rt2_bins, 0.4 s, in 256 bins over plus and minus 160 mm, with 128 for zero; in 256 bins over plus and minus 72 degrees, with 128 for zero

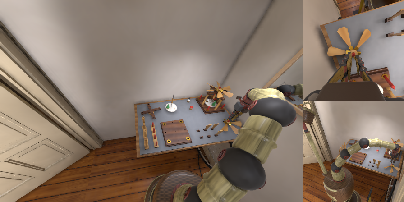R 572 -494 91, 0 -1 -100, 4 100 0, 13. Base. Camera 58 187 826, 69 2 -72, 2 -100 0

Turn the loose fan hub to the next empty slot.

0 126 128 110 128 128 128 197 128 128 128
